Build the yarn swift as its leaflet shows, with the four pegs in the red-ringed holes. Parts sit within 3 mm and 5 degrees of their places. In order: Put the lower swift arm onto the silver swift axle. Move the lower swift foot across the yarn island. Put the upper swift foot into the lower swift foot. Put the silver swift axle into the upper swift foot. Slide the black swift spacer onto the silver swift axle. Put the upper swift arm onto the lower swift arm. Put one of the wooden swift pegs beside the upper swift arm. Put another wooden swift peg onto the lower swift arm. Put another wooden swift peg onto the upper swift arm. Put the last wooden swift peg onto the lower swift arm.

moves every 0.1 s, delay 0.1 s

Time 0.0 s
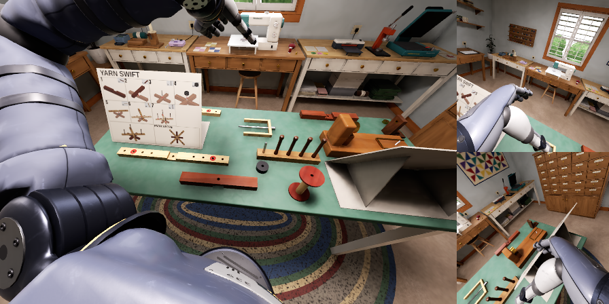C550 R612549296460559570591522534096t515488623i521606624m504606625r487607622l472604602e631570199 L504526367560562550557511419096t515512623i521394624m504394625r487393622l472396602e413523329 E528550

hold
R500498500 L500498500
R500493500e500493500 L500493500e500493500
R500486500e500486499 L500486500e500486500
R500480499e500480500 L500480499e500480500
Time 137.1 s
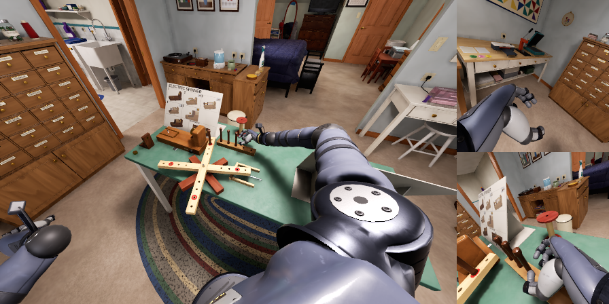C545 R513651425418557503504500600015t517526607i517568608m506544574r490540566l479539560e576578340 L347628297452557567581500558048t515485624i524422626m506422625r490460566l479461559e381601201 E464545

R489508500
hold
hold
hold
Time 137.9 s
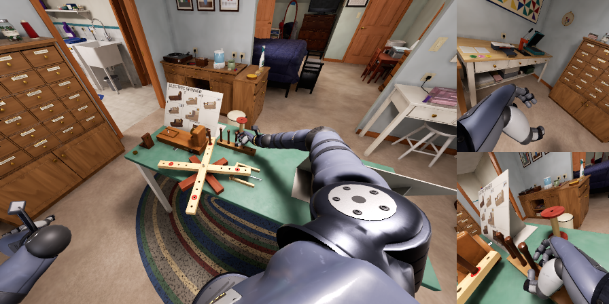C545 R510654425418557503504500600009t517530607i518564608m506544574r490540566l479539560e572581340 L347628297452557567581500558048t515485624i524422626m506422625r490460566l479461559e381601201 E464545

Rt500501500i500495500
Rt500502500i500495500
Rt500503500i501495500
Rt500504500i501495500
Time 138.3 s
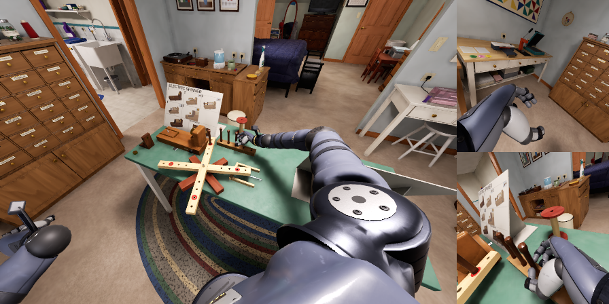C545 R510654425418557503504500600004t517532607i518558608m507544574r490540566l479539560e572581341 L347628297452557567581500558048t515485624i524422626m506422625r490460566l479461559e381601201 E464545

Rt500500499i500499499
Rt501502498i501497498m500500499r500500498l500501499
Ri501496497m500500497r500500497l501500497
Rt501504498r500500497l501500497
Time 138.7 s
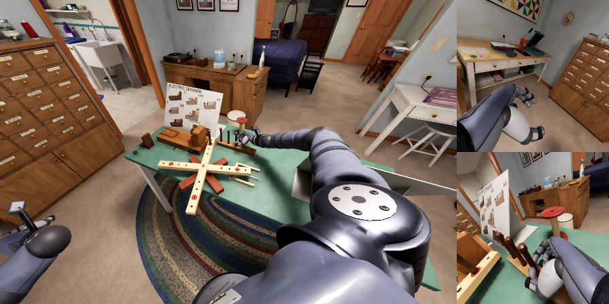C545 R510654425418557503504500600002t518533606i519557608m507544573r490540565l478539559e572581341 L347628297452557567581500558048t515485624i524422626m506422625r490460566l479461559e381601201 E464545

Ri500495498m500500497r500500497l501501497
Rm500500497r500500497l500500497
Rm500500497r500500497l500500498
R500499500m500500497r500500497l500500498
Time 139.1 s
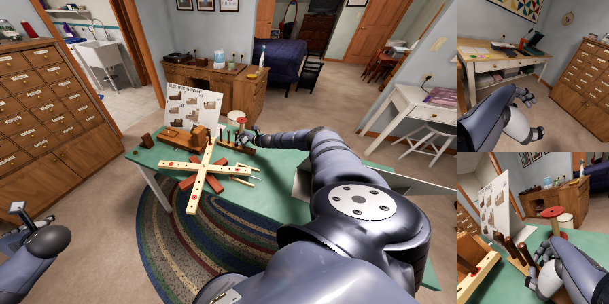C545 R510654425418557503504500600001t518534606i518557608m507544569r490540561l479539555e572581341 L347628297452557567581500558048t515485624i524422626m506422625r490460566l479461559e381601201 E464545

R500491500
R500482500m500500497r500501498l500501499
R500476499
R498473495500498500500
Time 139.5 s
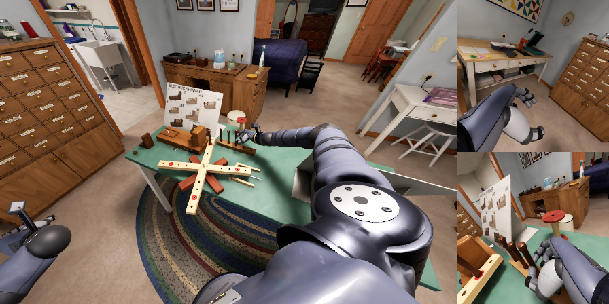C545 R510649425418557503504500600001t518534606i518557608m507544566r491540559l479540553e574578340 L347628297452557567581500558048t515485624i524422626m506422625r490460566l479461559e381601201 E464545

R489472485500494500500r499501499l500501499
R479471475500490500500
R474471469500488500500
R472471467500487500500
